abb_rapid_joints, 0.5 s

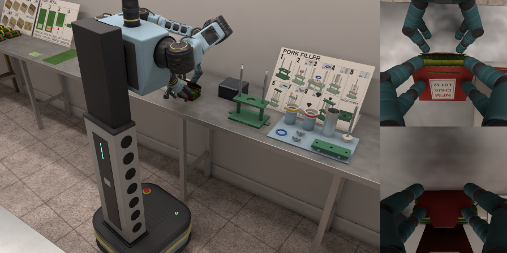R joints 99 -6 -130 119 45 -71 43, 349 37 817, 55 10 -83, -17 98 0, 49, tips 19 -33 131, 19 33 131, -19 33 131, -19 -33 131. L joints 86 22 -100 84 110 -86 -20, 410 49 885, -40 -7 -92, -18 98 0, 49, tips 19 33 131, 19 -33 131, -19 -33 131, -19 33 131. Torso joints 686. Base. Camera -738 -1045 1639, 61 57 -55, 69 -73 0
T_ROB_R: MoveAbsJ [99.3,-6.1,-129.8,119.3,44.6,-70.6,43.3], vmax, fine, tool0;
T_ROB_R: g_MoveTo 49.4;
T_ROB_R: Set_thumb [18.6,-32.6,130.6];
T_ROB_R: Set_index [18.6,33.1,131.1];
T_ROB_R: Set_middle [-18.6,32.9,131.1];
T_ROB_R: Set_ring [-18.6,-32.9,131.1];
T_ROB_L: MoveAbsJ [85.8,22.3,-99.7,84.4,109.6,-86.3,-20.0], vmax, fine, tool0;
T_ROB_L: g_MoveTo 49.2;
T_ROB_L: Set_thumb [18.6,32.6,131.3];
T_ROB_L: Set_index [18.6,-32.9,131.1];
T_ROB_L: Set_middle [-18.6,-33.0,131.1];
T_ROB_L: Set_ring [-18.6,32.9,131.2];
Set_torso [686.0];
Set_base [0.0,0.0,0.0];

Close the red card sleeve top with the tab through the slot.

T_ROB_R: MoveAbsJ [99.3,-6.1,-129.8,119.2,44.6,-70.5,43.3], vmax, fine, tool0;
T_ROB_R: Set_thumb [18.6,-33.1,130.5];
T_ROB_R: Set_index [18.6,32.9,131.4];
T_ROB_R: Set_middle [-18.6,33.0,131.2];
T_ROB_R: Set_ring [-18.6,-32.7,131.2];
T_ROB_L: MoveAbsJ [83.5,23.5,-100.8,89.5,107.4,-82.9,-16.6], vmax, fine, tool0;
T_ROB_L: g_MoveTo 49.7;
T_ROB_L: Set_thumb [18.6,32.8,131.3];
T_ROB_L: Set_index [18.6,-33.6,131.3];
T_ROB_L: Set_middle [-18.6,-33.8,131.2];
T_ROB_L: Set_ring [-18.6,33.4,131.5];
Set_base [0.0,0.1,0.0];
